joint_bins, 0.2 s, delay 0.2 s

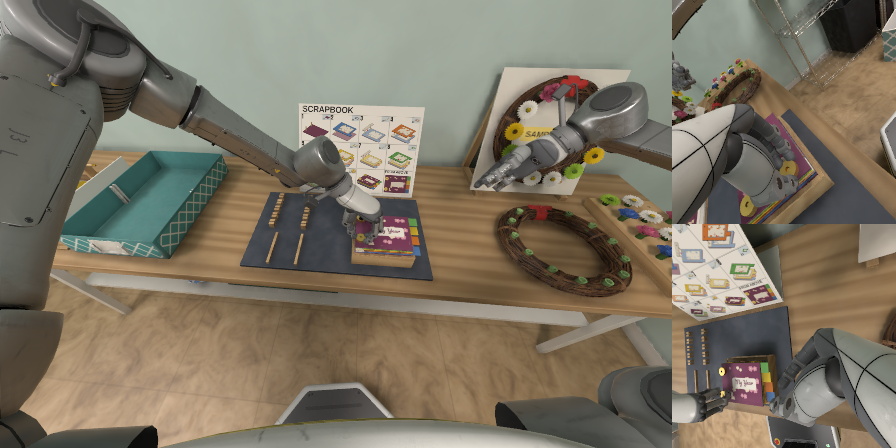R joints 49 87 -54 81 -45 79 -133, 544 -376 236, -38 86 -35, 57 -8 -82, 5, tips 16 35 135, 17 66 135, 7 47 80, -11 44 71. L joints 108 32 -124 99 -7 23 91, 504 -92 100, 0 0 -100, 28 96 0, 16, tips 16 -33 134, 25 -66 135, 6 -65 135, -11 -44 64. Torso joints 670. Base. Head -3 48. Camera 134 -7 566, 67 -3 -75, -5 -100 0

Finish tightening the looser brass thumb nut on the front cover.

128 128 128 128 128 128 128 13 128 128 128 128 128 128 128 128 128 128 128 128 127 127 130 124 127 136 123 3 128 128 128 128 128 128 128 128 128 128 128 128 128 128 128 128 128 128
